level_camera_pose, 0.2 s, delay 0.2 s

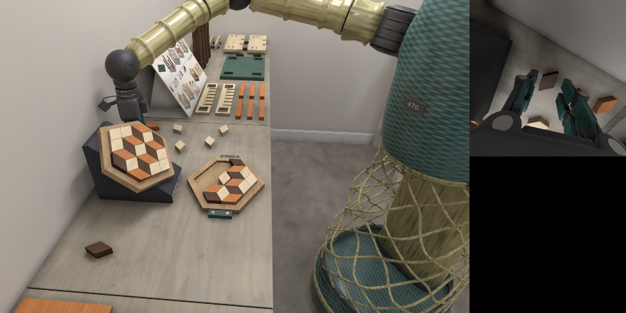R -303 526 831, 0 100 0, -11 0 99, 45. Base. Camera 584, 0 58 81, 100 0 0
R424631458500600500489500599045 B500500500

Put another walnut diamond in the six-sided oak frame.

R424637458
